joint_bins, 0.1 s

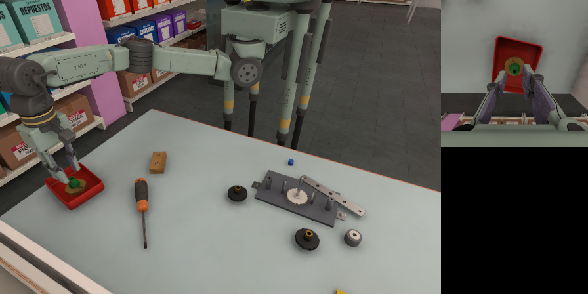R joints 46 101 -83 64 -83 101 -78, 839 -146 72, 0 0 -100, 99 14 0, 31. Torso joints 598. Base. Camera 1002 440 520, -64 -45 -63, -57 82 0

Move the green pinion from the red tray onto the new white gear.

128 127 127 129 127 127 129 65 128 128 128 128
